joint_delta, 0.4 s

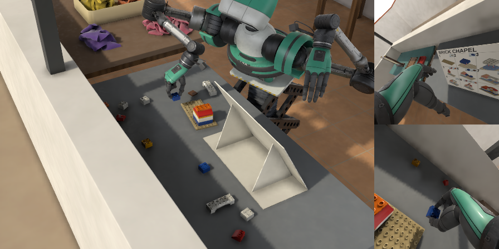R joints 133 50 -108 136 -113 91 -73, 463 -134 79, -1 -1 -100, 93 -36 -1, 16, tips 15 24 124, 15 64 125, 6 45 62, -10 43 56, -22 42 51. L joints 53 93 20 116 88 -114 43, 390 422 338, 0 0 -100, -91 -42 0, 96, tips 15 12 123, 21 -106 124, 4 -106 125, -13 -107 122, -28 -104 102. Torso joints 110. Base. Camera 1584 971 1189, -57 -53 -63, -68 73 0

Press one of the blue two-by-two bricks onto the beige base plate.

R459292544460551578695485t502524493i504478492m500500501r500500500l501500500 L500500500500500500501500 B500500500
